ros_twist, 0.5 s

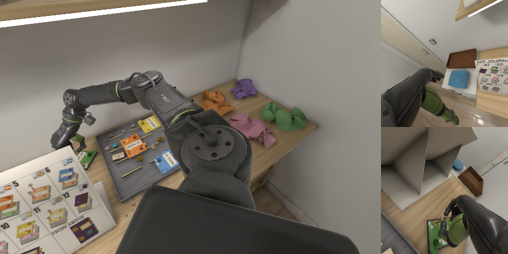R 571 -338 88, -1 0 -100, 42 91 0, 4, tips 18 32 106, 18 60 108, 7 43 68, -10 41 60, -22 41 54. L 497 221 524, 0 0 -100, -100 0 0, 96, tips 15 12 123, 21 -106 124, 4 -106 125, -13 -107 122, -28 -104 102. Base. Head -75 45. Camera 45 -80 621, 18 -69 -70, -97 -26 0

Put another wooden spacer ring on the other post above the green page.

right_twist: {linear: {x: 0.113, y: 0.005, z: -0.003}, angular: {x: 0.00, y: -0.01, z: -1.11}}
right_gripper: {position: 0.002}
right_thumb: {thumb_x: 0.000, thumb_y: 0.000, thumb_z: 0.000}
right_index: {index_x: 0.000, index_y: 0.000, index_z: 0.000}
right_middle: {middle_x: 0.000, middle_y: 0.000, middle_z: 0.000}
right_ring: {ring_x: 0.000, ring_y: 0.000, ring_z: 0.000}
right_little: {little_x: 0.000, little_y: 0.000, little_z: 0.000}
left_twist: {linear: {x: 0.000, y: -0.001, z: 0.000}, angular: {x: 0.00, y: 0.00, z: 0.00}}
left_gripper: {position: 0.096}
left_thumb: {thumb_x: 0.000, thumb_y: 0.000, thumb_z: 0.000}
left_index: {index_x: 0.000, index_y: 0.000, index_z: 0.000}
left_middle: {middle_x: 0.000, middle_y: 0.000, middle_z: 0.000}
left_ring: {ring_x: 0.000, ring_y: 0.000, ring_z: 0.000}
left_little: {little_x: 0.000, little_y: 0.000, little_z: 0.000}
cmd_vel: {linear: {x: 0.000, y: 0.000}, angular: {z: 0.000}}
head: {pan: 0.00, tilt: 0.00}
